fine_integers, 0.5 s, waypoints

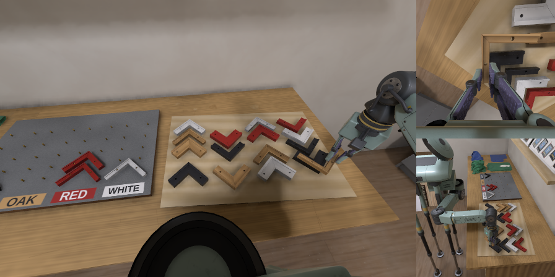R 467 -457 86, 0 0 -100, 81 59 0, 13. Base. Head -8 50. Camera 232 -11 524, 64 -9 -77, -14 -99 0
46673,-45685,8640,14163,28002,-19,1344,0,0,0,-1406,8717

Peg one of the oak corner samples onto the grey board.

53016,-27706,9078,21282,23128,14,760,-2,5,0,-1392,8710
